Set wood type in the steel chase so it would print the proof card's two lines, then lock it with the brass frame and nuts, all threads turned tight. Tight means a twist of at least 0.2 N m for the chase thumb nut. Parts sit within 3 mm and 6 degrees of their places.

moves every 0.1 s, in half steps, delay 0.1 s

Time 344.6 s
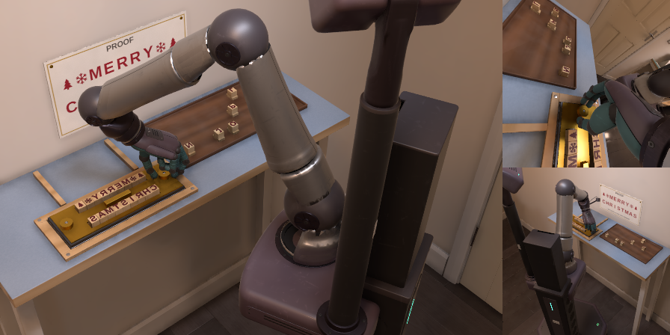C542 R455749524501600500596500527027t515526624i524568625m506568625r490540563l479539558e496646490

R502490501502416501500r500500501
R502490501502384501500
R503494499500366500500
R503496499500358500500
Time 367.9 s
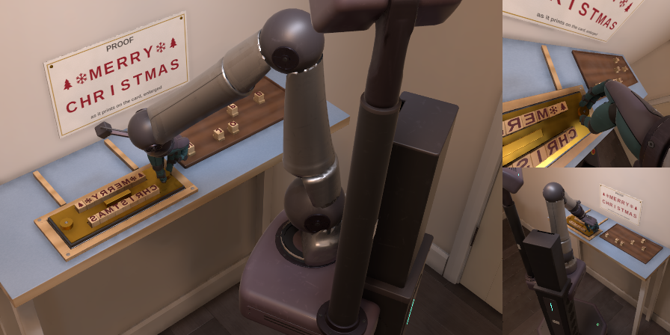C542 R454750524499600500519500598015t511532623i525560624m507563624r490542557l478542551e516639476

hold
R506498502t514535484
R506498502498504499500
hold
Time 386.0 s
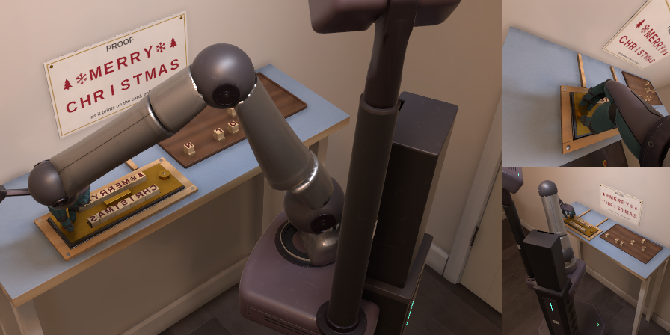C542 R410749486500600500485500599013t508532623i525561626m505560624r490542556l478542551e490649467

R503498502498534499500
R500500500497520501500t518535483m499487493
Rt517532485m499492496
R496500500499502502500t517531485i501478491m499495497
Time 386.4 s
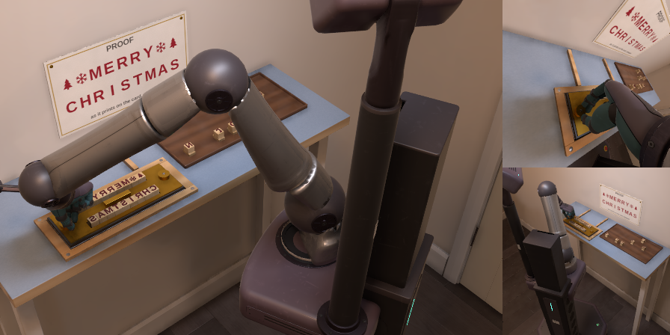C542 R411749486501600500503500600008t509535622i519561626m506553622r489543556l478542551e487650466

Ri501477490m500503502
Rt516529486i500479491m500505503
Rt512521492i499485494m500498499
Rt504507498i499495498m500497498
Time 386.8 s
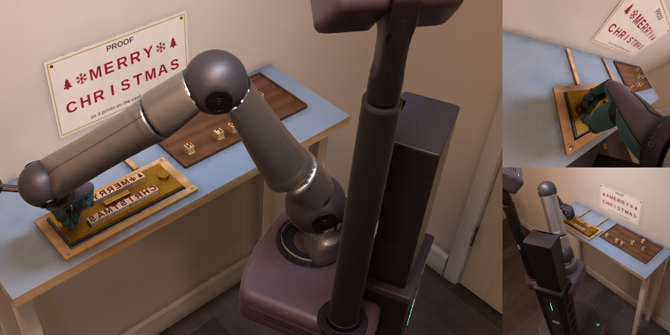C542 R411749486501600500504500600006t511535622i523562626m505551621r489543556l478542551e487651466

R492498502t499499500i499501500m500498498
Rt500497500i499503500m500503500
Rt501496500i499505500m500506501
Rt504492501i500507500m500517505r500498503l500498504
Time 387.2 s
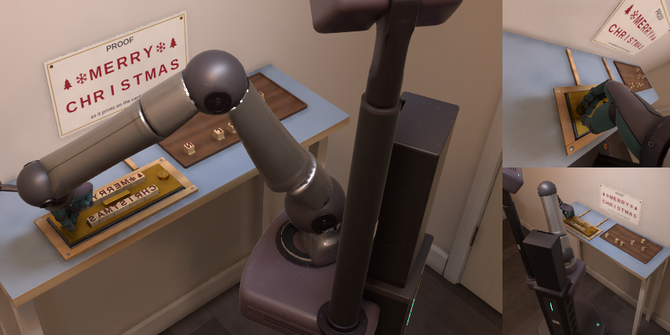C542 R411749486501600500504500600009t509532623i522564626m505549619r489543556l478542551e487651466

Rt506492502i501504500m501522507r501497504l500499503
Rt506493502i502501500m501525508r500498506l501498506
Rt503499501m501515505l501500503
Rm501504502r500500503l500500503
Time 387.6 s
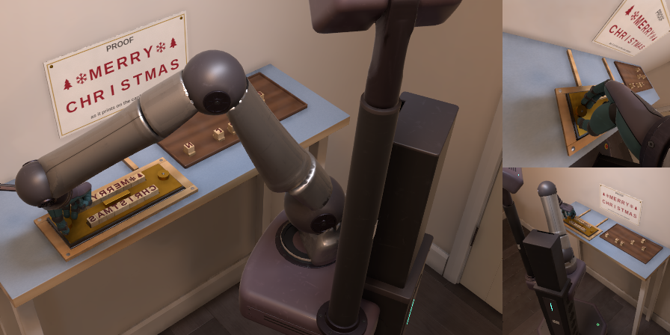C542 R410749486500600500504500600030t514524624i523569626m506568624r490540560l478540555e486651466

Rr500500502l500500502
Rr500500502
R502498501500498500500m500500499r500500502
R502494501500484500500m499500500r500500502l501500501
R502492501499464502500
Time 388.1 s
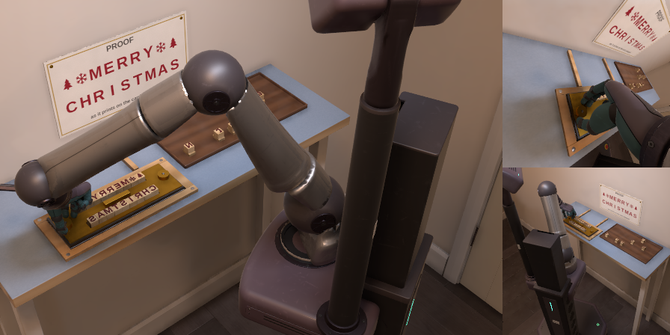C542 R410749486500600500504500600030t516525625i523569626m507570626r490540565l478540558e486651466

R502492501499428502500m500499500
R503498499499400502500m500498500
R504502500500404500500
R504504498500426500500m500499500l500499501
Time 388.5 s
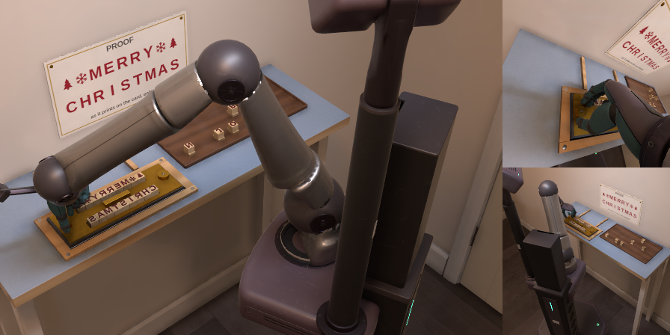C542 R409749486500600500469500595030t516525625i523569626m506570626r490540566l479540559e494646468

R503502499500460500500
hold
hold
hold
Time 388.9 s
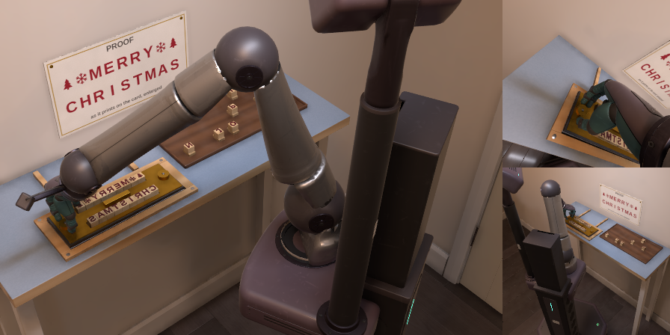C542 R410749486500600500440500580029t516525625i523569626m506569626r490540566l479539560e499644471

R500498500t499507500i500493500m500493500
R498500499501500503500t500505499i500496499m500497499
R497500498t501516496i499491498m500492497r500500498l500501498
Rt500500499i500498500m500494500r501500500l500501500
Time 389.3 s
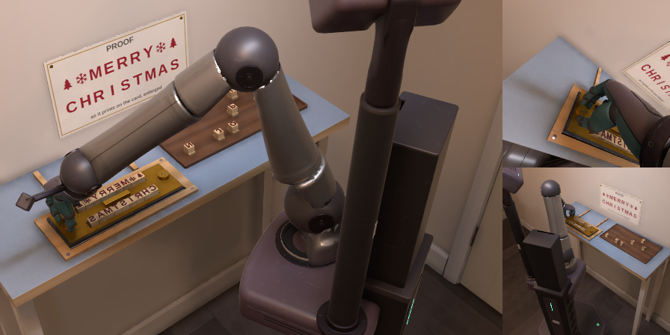C542 R409749486500600500440500580021t515529624i524565625m506564625r490540566l479539560e499644471

Rt500498500i501500500m500497501
R500500500500504500500t502512497i499494498m500497498r500500499l501500500
R502500501500520500500t504528491i498488496m500492495r499500497l500500497
R503500499500542500500t506537483i497483493m499486492l501500497
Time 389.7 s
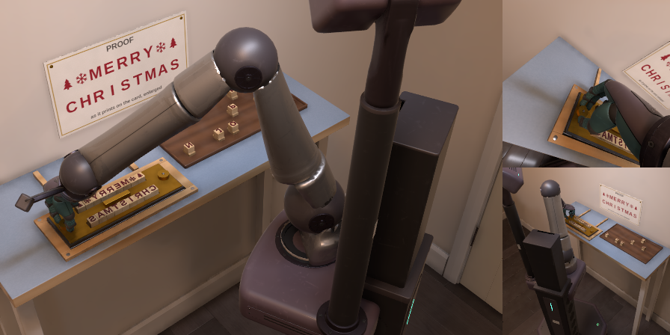C542 R409749486499600500441499581018t514530624i524563625m506562625r490540565l479539559e499644471

R502498501500556500500t506535484r500500497
R502498501500560500500t508535484i498482494m499484493r500500497l501501498
R503498502500544500500m500483492l500500498
R503498502t512534484r500500497l500500498
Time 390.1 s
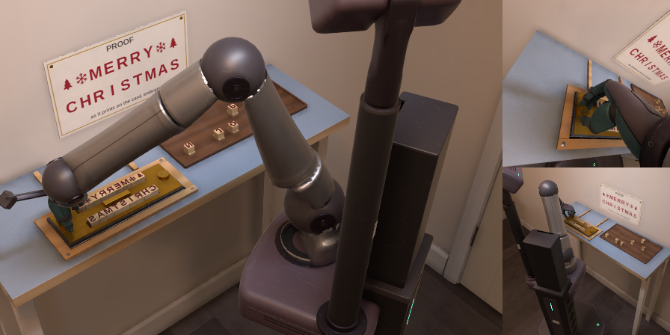C542 R409750485500600500468499595015t509532623i524561625m506562625r490540561l479540556e494646468

Rt513535484i496485494l500500498
Rt514535484r500501497l500501498
hold
R503498502500502500500t515535483m497482491l500501498
R502498501499510502500
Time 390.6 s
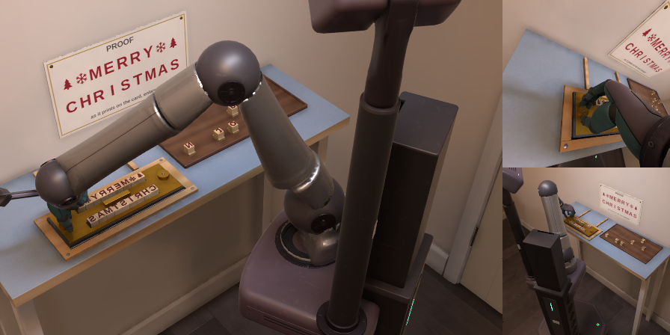C542 R409749486500600501473499596015t508532623i524561625m508563625r490540558l478541553e492647467

R502498501499520502500t516536483r500501499
hold
R503498502498512499500t517536483i497484494r500501499
hold
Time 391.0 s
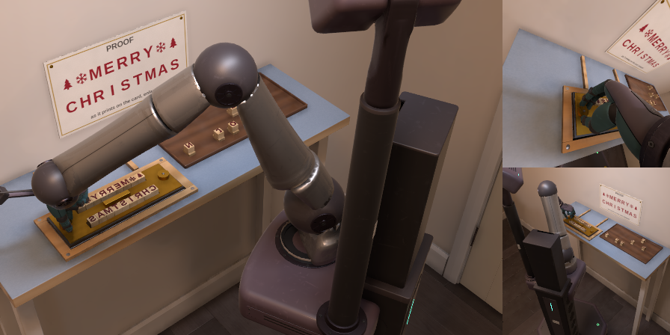C542 R409749486499600500480499598015t508532623i524561625m507563625r490541557l478541552e491648466

Rt518536483r499501499
hold
Rt518536482i495484493r500501499
R500498500500512500500
R500498500500522500500
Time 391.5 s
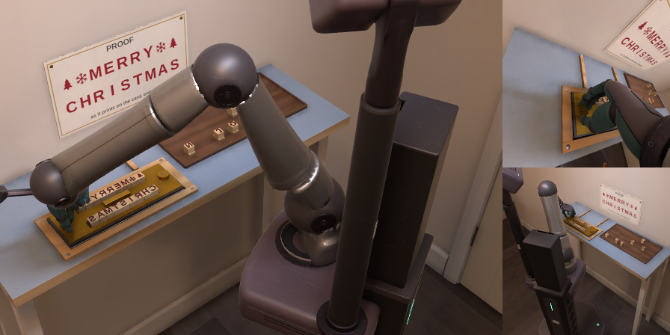C542 R409749486500600500482500598015t510532624i525561625m506562624r490542556l478541551e491648467

R500498500500522500500
Rt518536482i497481493
hold
hold
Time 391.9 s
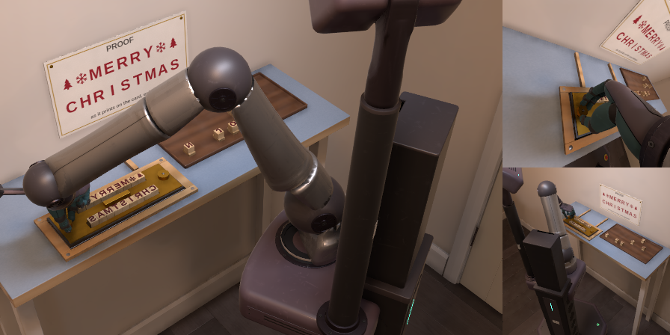C542 R409749486500600500492500600015t511532624i523562625m506561624r490543556l478541551e489649466

R499498502499514502500
R497498501499524502500
R497498501500522500500
Rt519537481i497481492
